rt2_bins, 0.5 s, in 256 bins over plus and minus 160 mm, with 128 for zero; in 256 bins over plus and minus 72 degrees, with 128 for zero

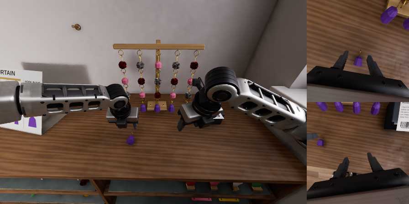R 376 -240 930, 34 0 -94, 0 -100 0, 56. L 515 -35 855, 31 -9 -95, -32 -95 -1, 56. Base. Head -18 35. Camera 123 -27 1249, 78 -25 -58, -31 -95 0

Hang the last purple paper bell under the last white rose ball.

0 128 128 128 128 128 128 125 111 128 117 137 156 129 125 128 128 128 128 128
